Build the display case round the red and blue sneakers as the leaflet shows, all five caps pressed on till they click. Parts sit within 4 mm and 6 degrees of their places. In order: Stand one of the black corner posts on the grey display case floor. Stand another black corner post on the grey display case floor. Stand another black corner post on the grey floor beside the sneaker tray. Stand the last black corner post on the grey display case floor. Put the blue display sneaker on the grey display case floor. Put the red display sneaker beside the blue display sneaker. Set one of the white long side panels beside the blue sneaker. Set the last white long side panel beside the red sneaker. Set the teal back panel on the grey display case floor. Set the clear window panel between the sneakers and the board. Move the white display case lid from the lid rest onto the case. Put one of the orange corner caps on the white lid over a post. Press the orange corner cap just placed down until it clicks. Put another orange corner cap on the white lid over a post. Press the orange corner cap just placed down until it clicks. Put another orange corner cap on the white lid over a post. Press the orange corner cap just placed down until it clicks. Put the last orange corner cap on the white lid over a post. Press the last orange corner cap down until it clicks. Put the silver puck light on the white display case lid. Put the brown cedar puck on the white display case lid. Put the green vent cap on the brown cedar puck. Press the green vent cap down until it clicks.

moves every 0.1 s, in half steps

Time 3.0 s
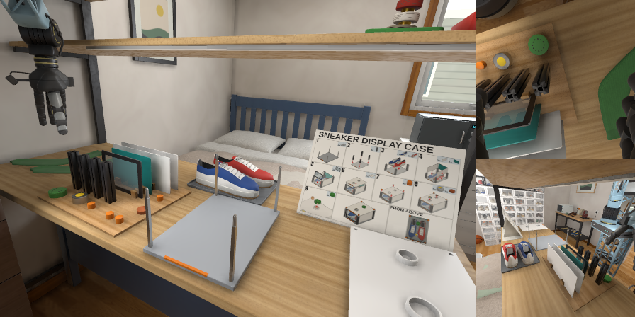C518 R350538456501600500432500574152t500408676i530590678m500590678r470590678e377409360

hold
R505502498500504500500t500503500i500497500m500497500r500497500
R513504493500512500500t500507500i500493500m500493500r500493500
R524508490502522501500t500510500i500490500m500490500r500490500
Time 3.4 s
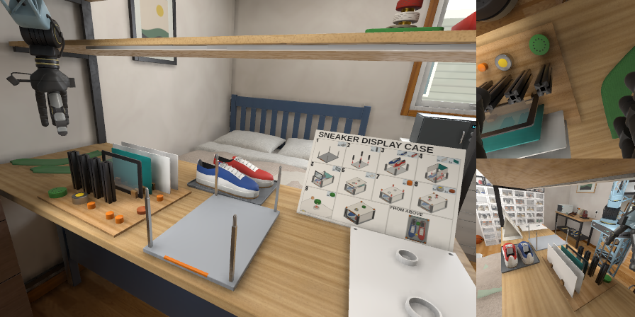C518 R351538456501600500435500576152t500411676i530587679m500587679r470587679e377409360

R530510487502530501500t500510500i500490500m500489500r500489500
R536512485502536501500t500509499i500490499m500490499r500490499
R537512484502536501500t500508499i500489499m500490499r500490499
R537512484502536501500t500507500i500489500m500490500r500490500
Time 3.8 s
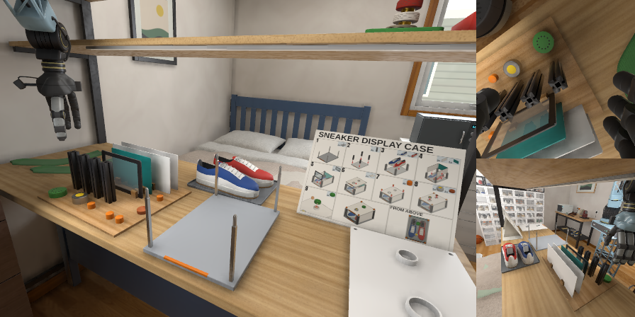C518 R359541452500600502457498590124t500423676i530571678m500571678r470571678e378407357

R537512484502536501500t500506500i500490500m500489500r500489500
R537514486502536501500t500507500i500489500m500489500r500489500
R536512485502536501500t500508500i500489500m500488500r500488500
R538512485501536498500t500509499i500488500m500488500r500488500
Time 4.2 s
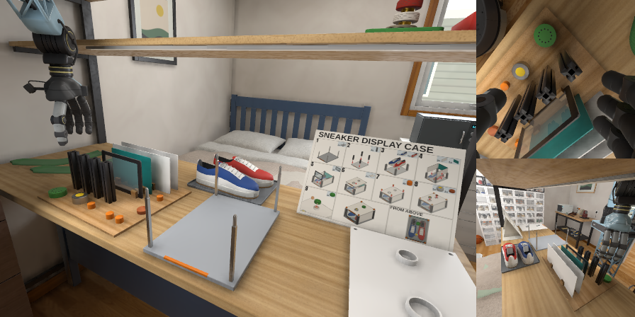C518 R366544449500600503482497598104t500431676i530558678m500558678r470558678e378406355

R537512484501536498500t500509499i500488500m500488500r500488500
R537514484502536501500t500509500i500488500m500488500r500488500
R536514485502534501500t500510500i500488500m500488500r500488500
R536512485502534501500t500510500i500488500m500488500r500488500
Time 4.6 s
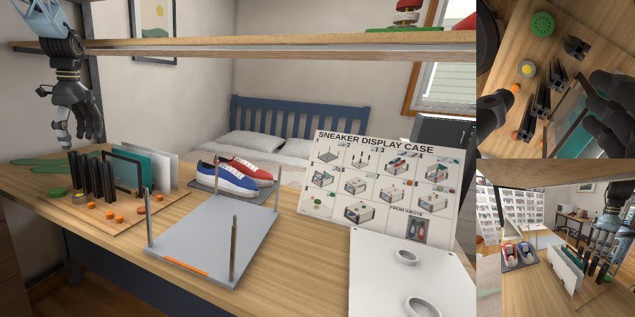C518 R374546446501600504507496600079t500441676i530544678m500544678r470544678e379405353

R531512485501532498500t500511500i500488500m500488500r500488500
R527508488501528498500t500510500i500489500m500489500r500489500
R519506490500520500500t500511500i500495500m500495500r500495500
R512504495502512501500t500511500i500496500m500496500r500496500
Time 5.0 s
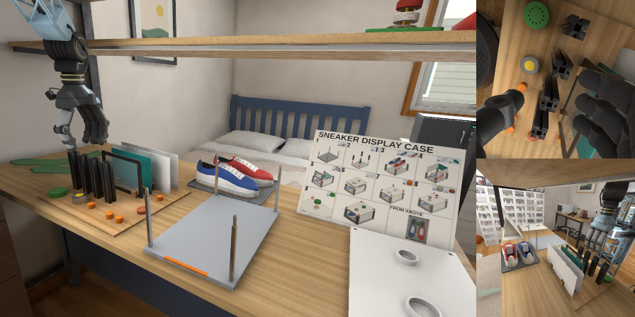C518 R379548444501600505524495597057t500453676i530534678m500533678r470533678e378404352

Rt500512500
Rt500512500
R500498500t500504499i500497499m500497499r500497499
Rt500512497i500492498m500493498r500493498
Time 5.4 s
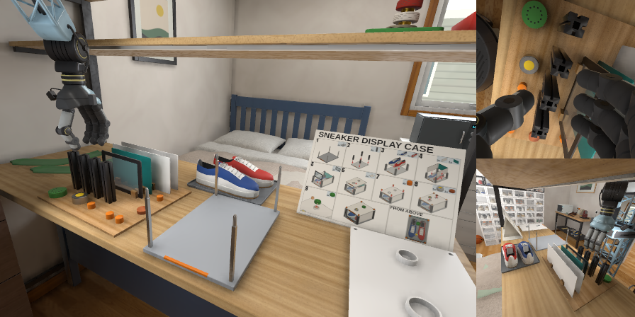C518 R379548444501600505525494597044t500463676i530531678m500531678r470531678e379404352

Rt500502500i500500501m500501500r500501500
Rt500504499i500499500m500499500r500499500
Rt500499501i500504501m500504501r500504501 B500500506
B500500520
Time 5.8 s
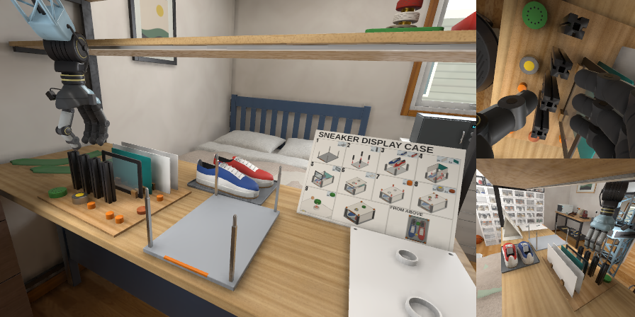C518 R378548444501600505524495597040t500467675i530530678m500530678r470530678e378404352

R498500499 B500500535
B500500541
R498500499 B500500533
hold
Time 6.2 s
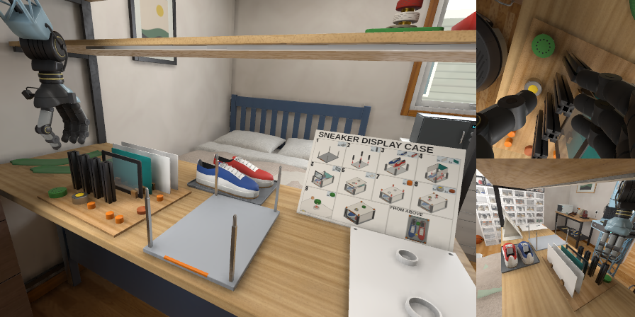C518 R361548444501600505515494599042t500466675i530531678m500532678r470532678e371404353

R503500500
hold
hold
hold
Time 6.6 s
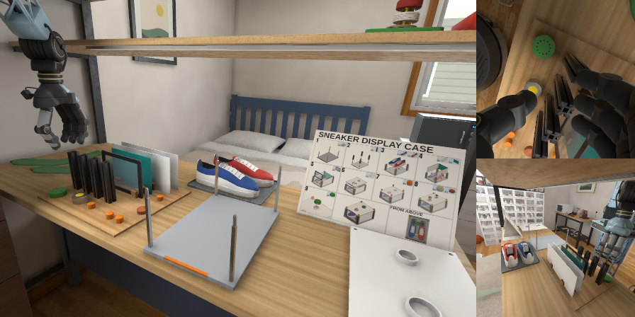C518 R362548444501600505515494599042t500466675i530531678m500532678r470532678e371404353

R520504497500508500500
R542508493500518500500
R565512492500528500500
R576514490500532500500
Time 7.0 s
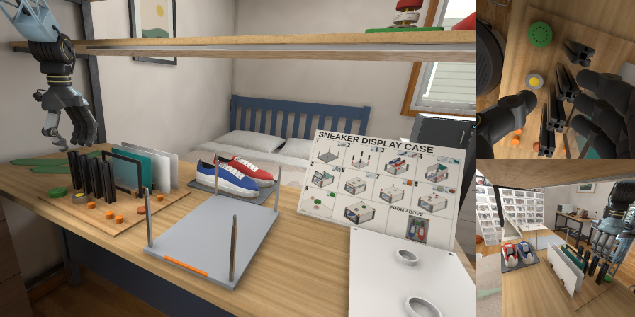C518 R371550443502600505528494596042t500466675i530531678m500532678r470532678e373404353

R580516488501532498500
R576514490501530498500
R557510491501524498500
R541508494500518500500
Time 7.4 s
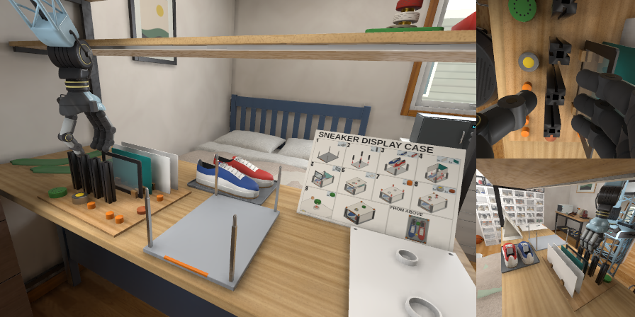C518 R384553441503600505546494588042t500466675i530531678m500532678r470532678e376404353

R520504497
hold
R501498498501500498500
hold
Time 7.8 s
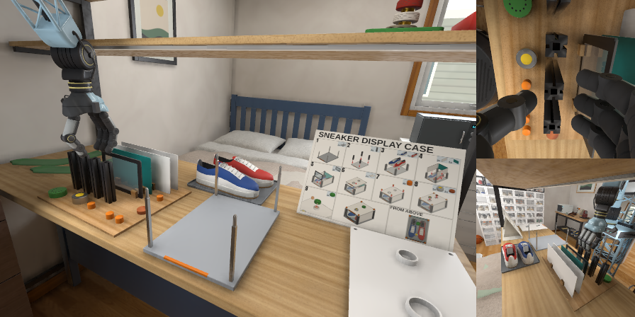C518 R386553441503600506548493587042t500466675i530531678m500532678r470532678e376404353

hold
R500518500
R498538499500502500500
R498556499
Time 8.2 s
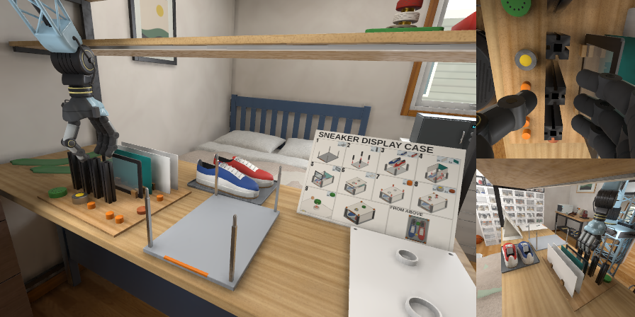C518 R386558440503600506549493587042t500466675i530531678m500532678r470532678e376405355

R498558499
R501552498501500498500
R501540498
R500528500
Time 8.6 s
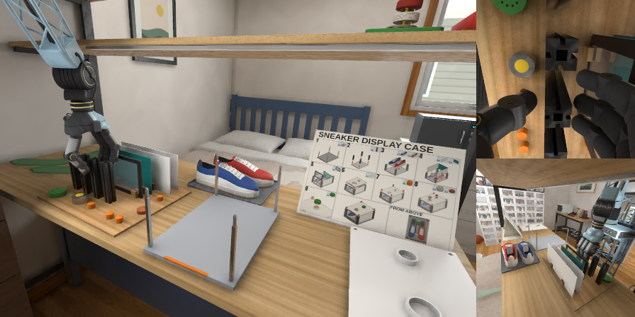C518 R386567440504600506549493587042t500466675i530531678m500532678r470532678e376409362

R500522500
hold
R501504498
hold
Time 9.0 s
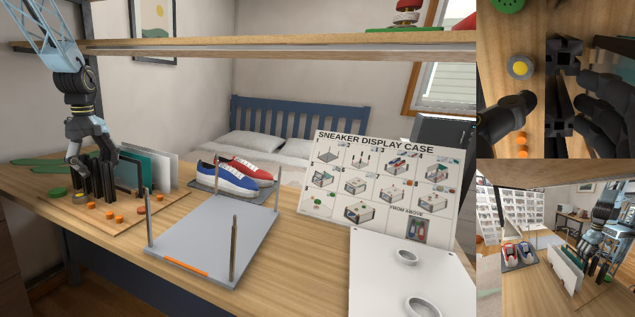C518 R386570440504600506549493587042t500466675i530531678m500532678r470532678e376411364

hold
hold
Rt500503500i500497500m500497500r500497500
Rt500506500i500493500m500494500r500494500
Rt500509500i500490500m500491500r500491500
